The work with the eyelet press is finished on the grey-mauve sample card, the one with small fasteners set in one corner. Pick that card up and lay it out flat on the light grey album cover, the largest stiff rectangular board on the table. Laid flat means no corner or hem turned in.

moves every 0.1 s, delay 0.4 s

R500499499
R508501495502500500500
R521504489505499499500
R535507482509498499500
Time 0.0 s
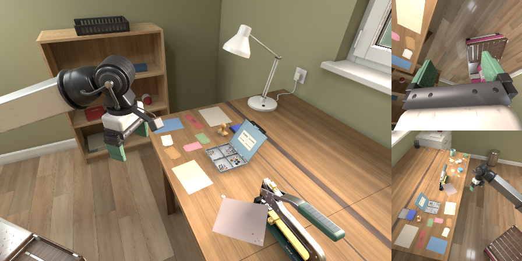C536 R458593366500600500463500407094e434553366

R542510479512498498495
R546513476515498497500
R546515476517497495494
R546517476518497495500
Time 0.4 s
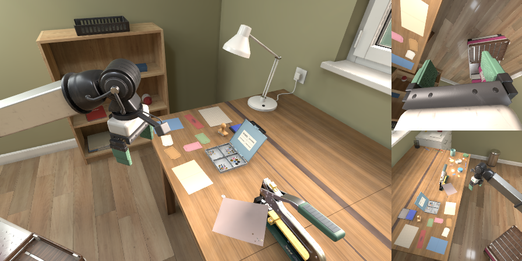C536 R466595362501600507464507407094e441554359

R544517477518498494493
R543518478518498493500
R541518478518499493493
R539518479518499493500
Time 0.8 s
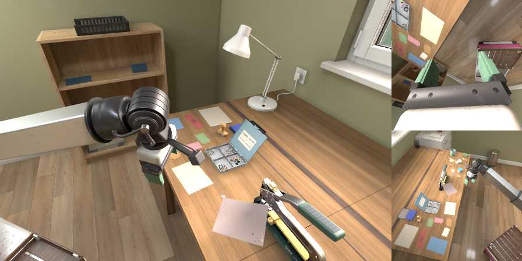C536 R483600353506596527468527409083e454559345

R538518480518500493494
R538520480518501492500
R537520481518501492495
R536521481518502492500
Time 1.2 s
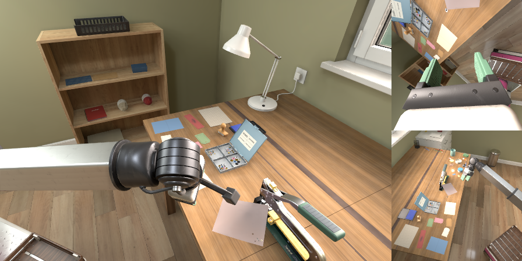C536 R503609343514583554475556421069e471574321

R536521481518502492500
R536524482518503493500
R537525482517504493500
R537528483517505493500
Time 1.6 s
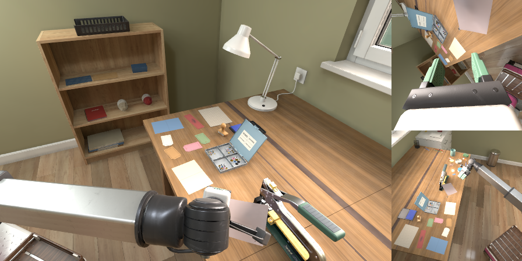C536 R518618334524564573482577439058e482590305

R537531484517505493497
R534532487514504496500
R528532491508502499500
R521529495503501501500
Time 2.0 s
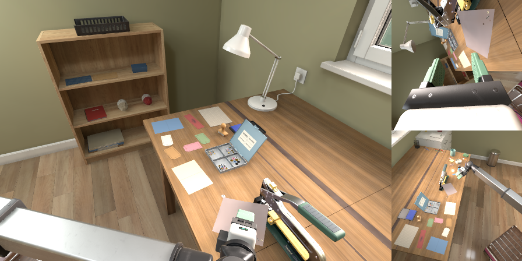C536 R534629327533541585488591461058e493611292

R514523499
R508515501501500501500
hold
hold
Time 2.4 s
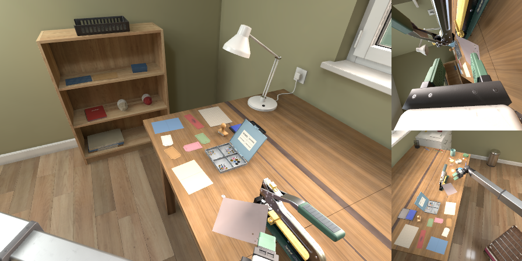C536 R546643323538528588490596474055e503629287

hold
hold
hold
R500498500
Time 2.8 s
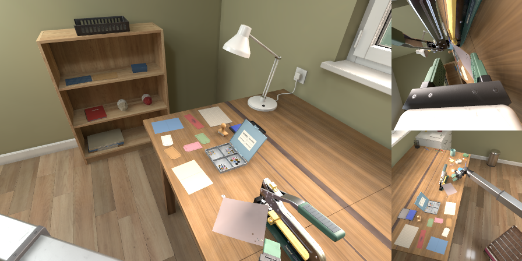C536 R548647323537527589490596475055e506633287

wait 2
R500499500
R502504505
R504509511
R504511514
R501509514
